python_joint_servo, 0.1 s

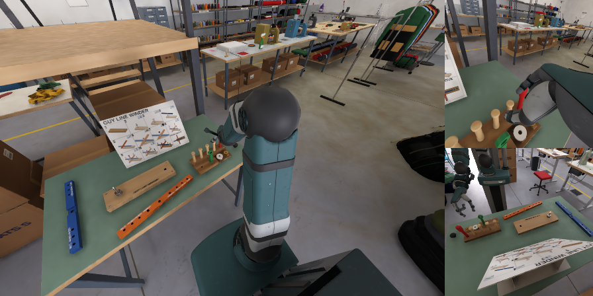R joints 13 14 130 -15 46, 586 -83 187, 46 34 -82, 67 -74 6, 26, tips 15 18 124, 15 75 126, 6 43 74. Torso joints 651. Base. Head -25 47. Camera 12 139 753, 62 -29 -73, -43 -90 0
arm.servo_j([0.222, 0.237, 2.270, -0.270, 0.803])
arm.gripper.move(0.026)
arm.move_thumb(0.015, 0.018, 0.124)
arm.move_index(0.015, 0.075, 0.126)
arm.move_middle(0.006, 0.043, 0.074)
torso.move(0.651)
base.move(0.000, 0.000, 0.000)
head.move(-0.444, 0.815)

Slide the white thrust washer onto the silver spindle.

arm.servo_j([0.242, 0.223, 2.236, -0.145, 0.662])
arm.gripper.move(0.027)
arm.move_thumb(0.015, 0.017, 0.124)
arm.move_index(0.015, 0.077, 0.126)
arm.move_middle(0.006, 0.044, 0.074)
head.move(-0.442, 0.815)
